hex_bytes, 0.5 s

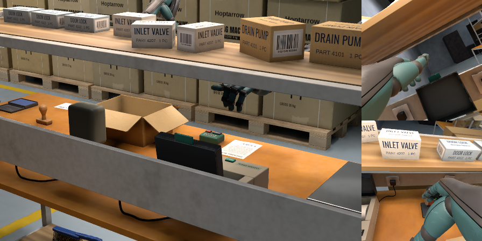R -51 288 1638, 30 91 -27, -87 15 -48, 96, tips 15 -12 123, 21 106 124, 4 106 125, -13 107 122. L 123 427 1353, -46 75 -47, 34 64 69, 0, tips 64 -96 79, 23 -80 105, 5 -84 111, -13 -78 106. Camera 685, 0 31 95, 100 0 0

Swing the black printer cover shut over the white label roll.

8008008008008008000008008008008008008008008008008008008008C369DA557E7819AAFFFF800800800800800800800800800800800800
